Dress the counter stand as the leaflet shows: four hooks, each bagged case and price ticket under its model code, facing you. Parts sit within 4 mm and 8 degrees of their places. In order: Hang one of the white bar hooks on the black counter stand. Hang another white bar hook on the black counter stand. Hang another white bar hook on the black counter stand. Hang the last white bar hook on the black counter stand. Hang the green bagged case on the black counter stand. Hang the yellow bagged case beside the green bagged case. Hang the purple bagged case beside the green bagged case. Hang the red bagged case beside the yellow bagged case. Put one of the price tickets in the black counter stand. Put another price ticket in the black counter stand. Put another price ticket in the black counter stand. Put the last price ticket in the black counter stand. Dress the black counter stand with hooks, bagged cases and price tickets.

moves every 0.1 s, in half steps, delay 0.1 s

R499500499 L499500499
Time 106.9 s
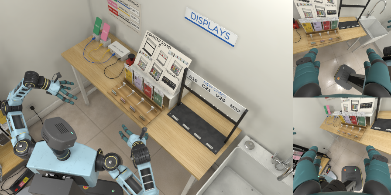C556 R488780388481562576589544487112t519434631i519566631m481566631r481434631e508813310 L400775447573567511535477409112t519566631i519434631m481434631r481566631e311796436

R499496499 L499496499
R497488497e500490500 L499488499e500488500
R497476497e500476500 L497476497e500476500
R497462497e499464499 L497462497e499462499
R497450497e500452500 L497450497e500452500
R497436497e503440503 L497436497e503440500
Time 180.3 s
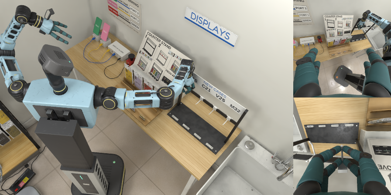C556 R571820486513598488432518571001t519491631i519508631m481509631r481492631e527754426 L394723509572567515540477411112t519566631i519434631m481434631r481566631e305745493

R500514497
R500520497
R498522499
R496516499
R492510501
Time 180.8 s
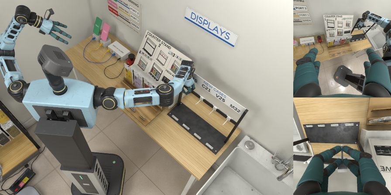C556 R572824486514598489432518571001t519491631i519508631m481509631r481492631e527751428 L394723509572567515540477411112t519566631i519434631m481434631r481566631e305745493

R492504501502500501500
R493504500505500504500
R496502499506500505500
R497502498508500506500
R497500498506500505500
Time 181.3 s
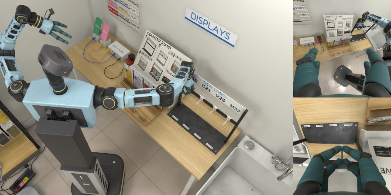C556 R571825487512599491432515572001t519491631i519508631m481509631r481492631e527753427 L394723509572567515540477411112t519566631i519434631m481434631r481566631e305745493

R497502498508500506500
R497502498506500505500
R498502496507500508500
R498502496505500506500
R498502496505500506500
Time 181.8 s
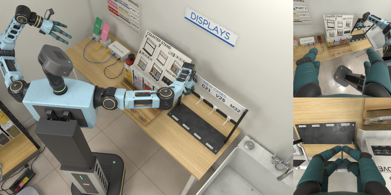C556 R571826487508600495432509572001t519491631i519508631m481509631r481492631e527756425 L394723509572567515540477411112t519566631i519434631m481434631r481566631e305745493

hold
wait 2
Ri500495498m500496498r500505498
Rt500501499i500498499m500499499r500502499
Rt500499500i500501500m500501500r500499500
Rt500497500i500503500m500503500r500497500
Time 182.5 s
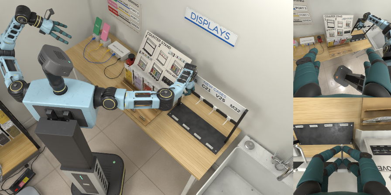C556 R571826487505600497431505573002t519491630i519509631m481509631r481492631e527757425 L394723509572567515540477411112t519566631i519434631m481434631r481566631e305745493

Rt500495500i500505500m500505500r500495500
Rm500504500
Rt500498500
Rm500502500
R495494496t500501500
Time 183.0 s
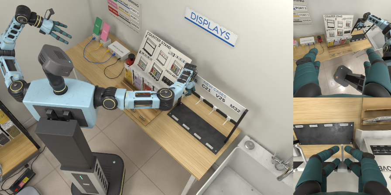C556 R571826487505600497431506573011t519486630i519513631m481514631r481487632e527757425 L394723509572567515540477411112t519566631i519434631m481434631r481566631e305745493

R492482494
R486468489503500500500
R469460475506498499500i500501500m500499500r500498500
R456460455511498496500t500499501
R436466432516498492500
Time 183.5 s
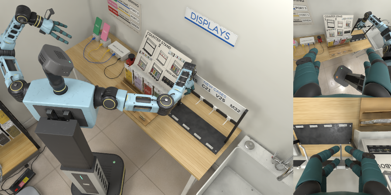C556 R567821485505600500430503572011t519487631i519514632m481514631r481486632e525770418 L394723509572567515540477411112t519566631i519434631m481434631r481566631e305745493

R423466423520498487500t500493500i500506499m500506500r500494499
R415452440517500488500t500482500i500518500m500518501r500483500
R418430469513500490500t499471500i500529500m500529501r500472500e476520448
R428414506t500466500i500535500m500535500r500465500e509468482
R437410531e528440506
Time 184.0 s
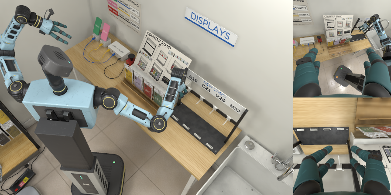C556 R553812476513598512430501571054t519464632i519534632m481533632r481467632e517785404 L394723508572567515540477411112t519566631i519434631m481434631r481566631e305745493

R450422538t500487499e531442523
R462438531
R475462517
R485478506
R493492500
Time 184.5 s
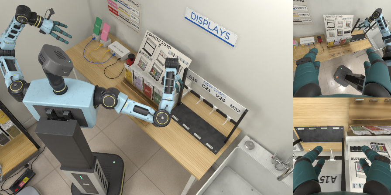C556 R545799482513598512430501571093t519445631i519554631m481554631r481446631e522776407 L394723509572567515540477411112t519566631i519434631m481434631r481566631e305745493

hold
hold
hold
hold
B499500500
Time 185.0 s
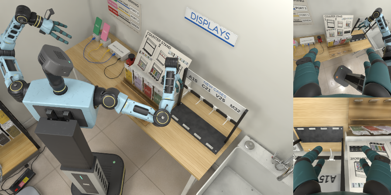C556 R545799482513598512430501571093t519445631i519554631m481554631r481445631e522775407 L394723509572567515540477411112t519566631i519434631m481434631r481566631e305745493

B492500500
B478501500
B461501500
B449502501
B442502501
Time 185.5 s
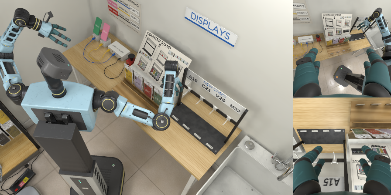C556 R544799473513599511430501571093t519445631i519554631m481554631r481445631e521776399 L393724501572568515540477411112t519566631i519434631m481434631r481566631e304744485

B441502501
B445502500
B455501500
B469501500
B486500500
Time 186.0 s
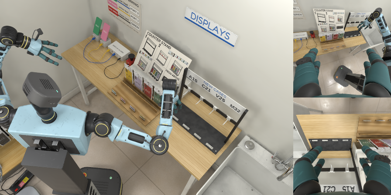C556 R540798442513598512430500571093t519445631i519554631m481554631r481445631e517775369 L389723468572567516540478411112t519566631i519434631m481434631r481566631e300745454

hold
hold
hold
hold
hold
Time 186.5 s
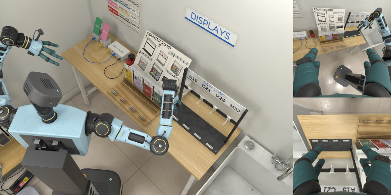C556 R540799445513599511430501571093t519445631i519554631m481554631r481445631e517775368 L389724471572567515540477411112t519566631i519434631m481434631r481566631e300745453

hold
hold
hold
hold
hold
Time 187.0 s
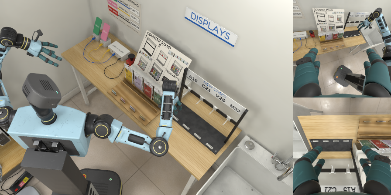C556 R540799443513598512430501571093t519445631i519554631m481554631r481445631e517775368 L389723470572567515540477411112t519566631i519434631m481434631r481566631e300745453

hold
hold
R496500495 L496500495
R497506498e502506501 L497508498e502508501
R497516500e502516501 L497518500e502518501
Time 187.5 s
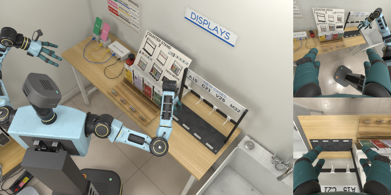C556 R540799443513598512430501571093t519445631i519554631m481554631r481445631e517775368 L389723469572567515540477411112t519566631i519434631m481434631r481566631e300745453

R497526500e500528503 L497530500e502530501
R498538499e500538500 L497538498e500540500
R498550496e500548500 L498550496e498550499
R498560496e498556499 L496560495e498560499
R497562498e498558499 L495564496e496562499
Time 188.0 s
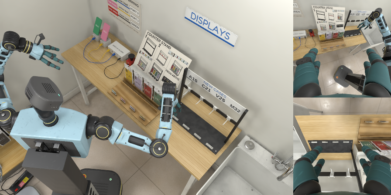C556 R540806443513599512430501571093t519445631i519554631m481554631r481445631e517781368 L389731470572567515540477411112t519566631i519434631m481434631r481566631e300751453

R497556498e500554500 L497558498e498558499
R497556498e500554500 L497558498e500556500
R497554498e500554500 L497556498e500556500
R498552499e502552501 L497552498e502554501
R498552499e502554501 L497552498e502554501
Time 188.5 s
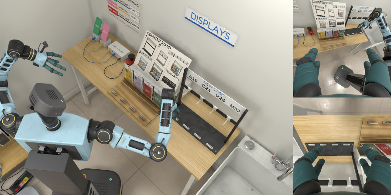C556 R540820443513598512430501571093t519445631i519554631m481554631r481445631e517795368 L389744470572567515540477411112t519566631i519434631m481434631r481566631e299765453

R497554498e502556501 L497554498e502556501
R497556498e502558501 L497558498e500558500
R497556498e502560501 L497560498e500560500
R497558498e500560503 L497560498e500560500
R498558499e500558500 L498560496e500560500
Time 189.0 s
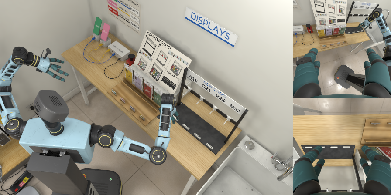C556 R540831443513598512430501571093t519445631i519554631m481554631r481445631e517806368 L389756470572567515540477411112t519566631i519434631m481434631r481566631e299776453

R498556499e500556500 L498556496e502558501
R498554499e500554500 L497556498e502558501
R497552498e502554501 L497552498e502554501
R497554498e500556500 L497556498e500558500
R497554498e500556500 L497556498e500556500
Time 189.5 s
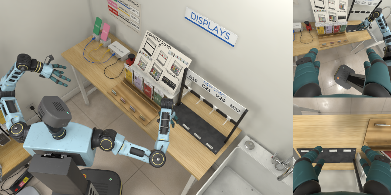C556 R540843443513598512430501571093t519445631i519554631m481554631r481445631e517818368 L389767470572567515540477411112t519566631i519434631m481434631r481566631e299788453

R498550496e502554501 L497552498e502554501
R500554497e502556501 L497554498e500556500
R498556499e502558501 L497556498e502558501
R498558499e502560501 L497560498e500560500
R497558498e502560501 L497560498e502560501
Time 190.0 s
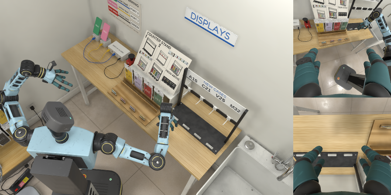C556 R540853443513598512430501571093t519445631i519554631m481554631r481445631e517827368 L389778470572567515540477411112t519566631i519434631m481434631r481566631e299797453

R497554498e502558501 L497554498e503558502
R497546498e502554504 L497546498e506552502
R498534499e502542504 L498536496e506540502
R498522499e502528504 L497524498e502526501
hold
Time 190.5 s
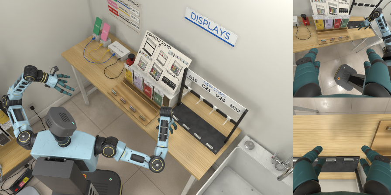C556 R540863443513598512430500571093t519445631i519554631m481554631r481445631e517840368 L389788470572567515540477411112t519566631i519434631m481434631r481566631e300809453

L497504498
hold
hold
R496496505506500495500
R494492515511500488500
R489486529520500480500
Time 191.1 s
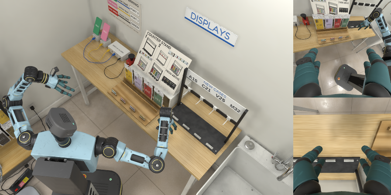C556 R540864443513598512430501571093t519445631i519554631m481554631r481445631e517840368 L389788470572567515540477411112t519566631i519434631m481434631r481566631e300810453

R486482539527500473500
R481478546533500469500
R481476548535500466500
R482476551536500465500
R481476553536498465500
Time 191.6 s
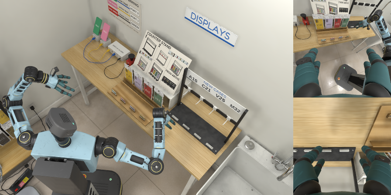C556 R538861452530591529430501571093t519445631i519554631m481554631r481445631e516843367 L389789470572567515540477411112t519566631i519434631m481434631r481566631e300810453

R478478553536498465500
R475480556538498466500
R471486559538500466500
R466490562537500467500
R458494566535498466500e514476518
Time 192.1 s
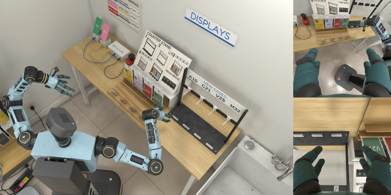C556 R535856464551571549430501571093t519445631i519554631m481554631r481445631e515844366 L389789470572567515540477411112t519566631i519434631m481434631r481566631e300810453

R451500573536498465500
R438510583536498465500
R426518592535498466500
R430522590533498469500
R444520583529498471500e501314676
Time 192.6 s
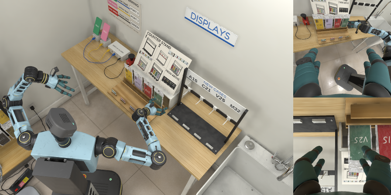C556 R525856480565543563430500572093t519445631i519554631m481554631r481445631e520834376 L389788469572567515540477411112t519566631i519434631m481434631r481566631e300810453

R467514561520498480500e483360640
R485506541e480428587
R494502521e489474539
hold
hold
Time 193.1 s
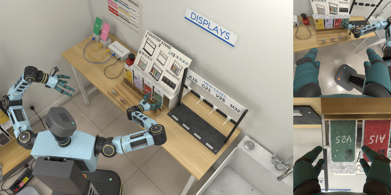C556 R519859493569526568430500571093t519445631i519555631m481554631r481445631e520809400 L388789470572567515540477411112t519566631i519434631m481434631r481566631e300810453

hold
hold
hold
hold
R501498496
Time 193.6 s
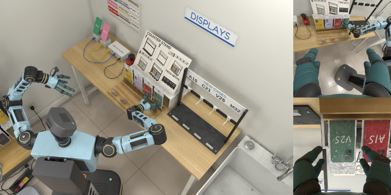C556 R519859493569526568430500571093t519445631i519555631m481554631r481445631e520809400 L389789470572567515540477411112t519566631i519434631m481434631r481566631e300810453

R502498497
hold
hold
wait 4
R508496506
R515496516
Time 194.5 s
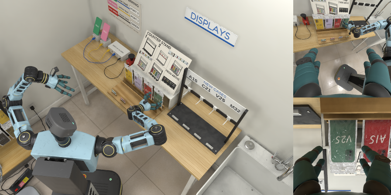C556 R519859493569526568430500571093t519445631i519555631m481554631r481445631e520809400 L389789470572567515540477411112t519566631i519434631m481434631r481566631e300810453

R524494525
R527496527
R529496529
R527498525
R517498518
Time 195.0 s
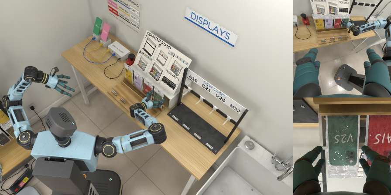C556 R524859498569526568430500571093t519445631i519555631m481554631r481445631e519808401 L389789470572567515540477411112t519566631i519434631m481434631r481566631e300810453

hold
hold
Rt500506500i500495500m500494500r500505500
Rt500512500i500489500m500488500r500511500
Rt500512500i500489500m500488500r500511500
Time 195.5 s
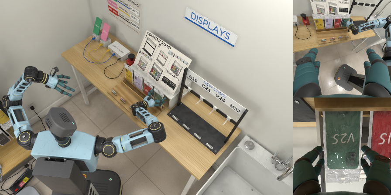C556 R526859500569526568430500571091t519446631i519554631m481553631r481446631e519807403 L389789470572567515540477411112t519566631i519434631m481434631r481566631e300810453

Rt500499500i500495500m500500501r500511500
Rt500503501m500494501r500503501
Rt500508501i500488501m500486501r500509501
Rt500514500i500481500m500479499r500516500
Rr500517500
R500494497m500481500r500517500
R500478497i500482500
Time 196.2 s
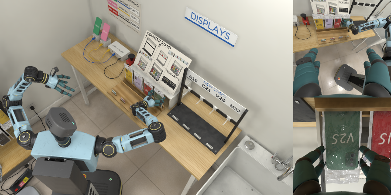C556 R526859500569526568430500571081t519452631i519549631m481548631r481452631e519807403 L389789470572567515540477411112t519566631i519434631m481434631r481566631e300810453

R500458497
R498436499
R495426494
R480430477
R466442455
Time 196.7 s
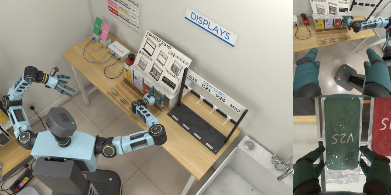C556 R526849500569526568430500571080t519452631i519549631m481548631r481452631e520807399 L389789470572567515540477411112t519566631i519434631m481434631r481566631e300810453

R481462426
R508478406
R545492399503500500500e477724360
R576498397503500500500e444704364
R598498398e429646370
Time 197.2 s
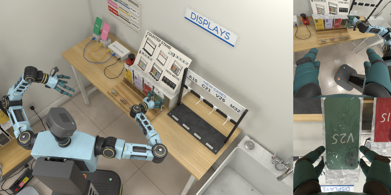C556 R526843485567527569429499570080t519452631i519549631m481548631r481452631e521831380 L389789469572567515540477411112t519566631i519434631m481434631r481566631e300810453

R610496400
R613496402
R613496405
R614496408
R613496412
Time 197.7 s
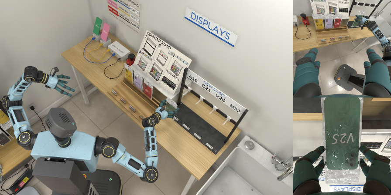C556 R550843464567527569429500570080t519452631i519549631m481548631r481452631e505853354 L389789470572567515540477411112t519566631i519434631m481434631r481566631e300810453

R614494413
R613494415e475500464
R613492415e480506477
R612494416e487508490
R614494418e494510501
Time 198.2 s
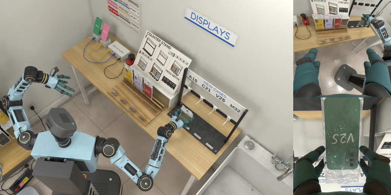C556 R571842449568526569429500570080t519452631i519549631m481548631r481452631e501853347 L389789470572567515540477411112t519566631i519434631m481434631r481566631e300810453

R613496422e505496504
R609494444
R599494471
R575496496
R550496510
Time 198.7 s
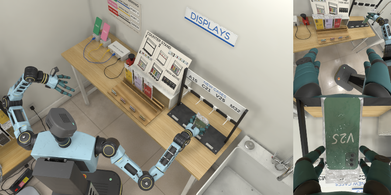C556 R593841437568526569429499570080t519452631i519549631m481548631r481452631e503851348 L389789469572567515540477411112t519566631i519434631m481434631r481566631e300810453

R528498513
R512496511
hold
hold
R498498499
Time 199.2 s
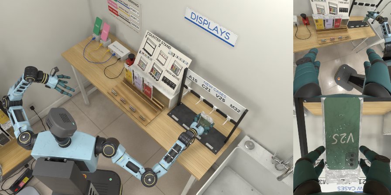C556 R599841439568526568429500571080t519452631i519549631m481548631r481452631e507848352 L389789470572567515540477411112t519566631i519434631m481434631r481566631e300810453

hold
hold
hold
hold
R496498499
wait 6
R502496507498500499500
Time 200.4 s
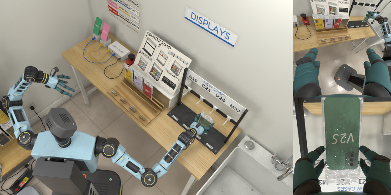C556 R599841439568526568429500571080t519452631i519549631m481548631r481452631e507848352 L389789470572567515540477411112t519566631i519434631m481434631r481566631e300810453

R508498513
R514498521498498499500
R517500520
R518502519
R518504519
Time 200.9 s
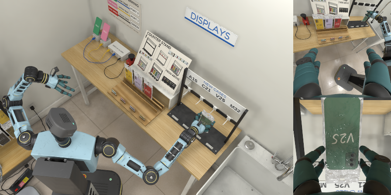C556 R602842443568526569429501570080t519452631i519549631m481548631r481452631e510846355 L389789470572567515540477411112t519566631i519434631m481434631r481566631e300810453

R520506520
R520506523
R522504524
R519504522
R514502515
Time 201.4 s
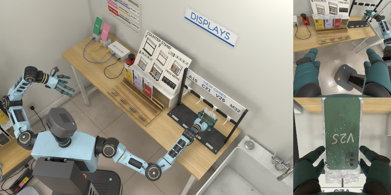C556 R606843448568526569429501570080t519452631i519549631m481548631r481452631e512844359 L389789470572567515540477411112t519566631i519434631m481434631r481566631e300810453

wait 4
Rt500506500i500490500m500490500r500508500
Rt501500500i500499500m500499500r500499500
Rt500498500i500502500m500502500r500498500
Rt500497500i500504500m500504500r500497500
hold
Rt500498500r500498500
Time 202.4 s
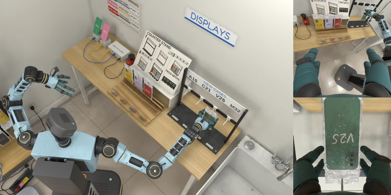C556 R608844449568526569429501570086t519449631i519552631m481551631r481449631e514843361 L389789470572567515540477411112t519566631i519434631m481434631r481566631e300810453

Ri500501500m500501500r500499500
Ri500499500
R495508494
R492526491r500499500
R480542480
R465548467
R447540448
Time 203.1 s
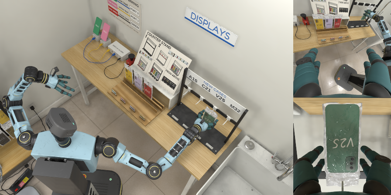C556 R606848448568526569429501570088t519448631i519552631m481553631r481448631e511846358 L389789470572567515540477411112t519566631i519434631m481434631r481566631e300810453

R423526433500500500500
R403512440t500498500i500502500m500502500r500498500
R382504467499500502500
R372500507i500502500
R369498542
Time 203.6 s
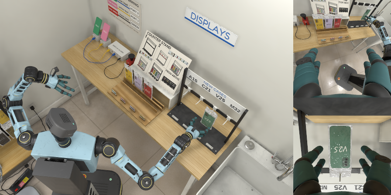C556 R591853438568527568429501571090t519447631i519553631m481554631r481447631e500854348 L389789469572567515540477411112t519566631i519434631m481434631r481566631e300810453

R371496563499498502500
R372496572
R372494574500500503500
R371494576500500503500
R370494578
